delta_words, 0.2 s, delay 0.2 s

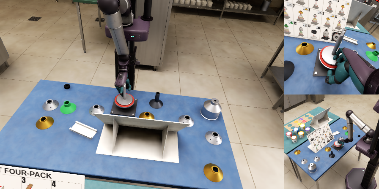R -34 827 881, 33 93 -16, -43 0 -90, 25, tips 17 20 107, 16 76 107, 6 44 74, -10 41 65, -22 39 59. Base. Camera 893, 5 68 73, 100 -7 0

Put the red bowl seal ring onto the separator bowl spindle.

R right 1 up 7 away 2 tipaway 0 close 2t500501500i500496501m500500500r500499501l500500500 B500500500
